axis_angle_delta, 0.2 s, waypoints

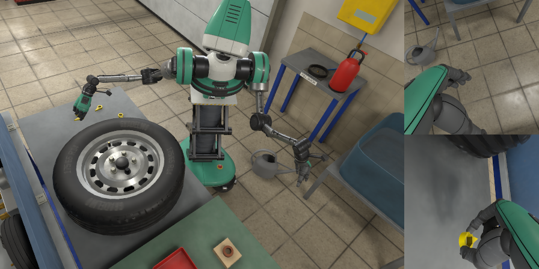R 140 -767 75, -2 -43 -90, 100 -6 0, 11, tips 15 27 124, 17 63 126, 7 44 67, -10 40 59, -21 39 53. L 618 372 132, 55 -10 -83, 55 -70 45, 96, tips 15 12 123, 21 -106 124, 4 -106 125, -13 -107 122, -28 -104 102. Base. Camera 1251 -294 1185, -66 14 -74, 8 99 11

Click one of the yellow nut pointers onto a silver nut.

right position: 3.1 2.6 8.9; rotation: -0.02 0.00 1.00 3.3; gripper: 0.0; thumb: 0.4 3.1 -1.2; index: 0.4 -3.1 -1.5; middle: 0.0 0.1 -0.4; ring: 0.0 0.2 -0.3; little: 0.0 0.1 -0.2
left position: 0.0 0.0 -0.1; rotation: 0.01 0.66 0.75 0.3
base: -0.1 0.0 0.0
